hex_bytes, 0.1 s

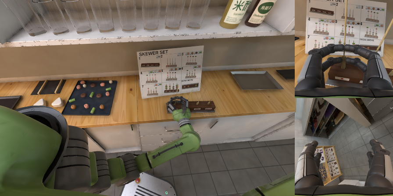R 640 559 -108, 43 66 -62, -70 67 24, 126, tips 18 -74 147, 18 74 147, -18 74 147, -18 -74 147. L 163 564 430, -13 5 99, 99 -5 13, 0, tips 19 7 131, 18 -6 131, -18 -11 131, -18 12 130. Base. Head 19 52. Camera 659, 0 79 61, 100 0 0

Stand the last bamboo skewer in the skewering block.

8008008008008008000008008008008008008008008008008008008007E68147FD80380481AFFF800800800800800800800800800800800800800800800800800
